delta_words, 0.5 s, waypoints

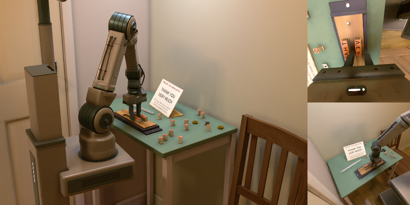R -94 797 1995, 0 100 0, -80 0 -59, 28. Base. Camera 843, 0 34 94, 100 0 0

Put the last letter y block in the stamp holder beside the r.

R right 22 up 23 near 39 cw 18 B500500500
